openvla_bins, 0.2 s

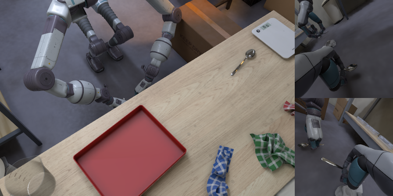R -176 90 1838, 1 50 87, 99 13 -9, 0, tips 24 46 133, 28 67 135, 9 55 82. L -50 -26 2029, 1 50 87, 65 -66 37, 0, tips 24 -47 133, 27 -68 135, 9 -55 79. Base. Camera 1790, 0 -50 -87

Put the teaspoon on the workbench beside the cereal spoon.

128 126 124 128 128 128 0 128 128 128 128 128 128 128 128 128 127 126 124 128 128 128 1 128 128 128 128 128 128 128 128 128 128 128 128
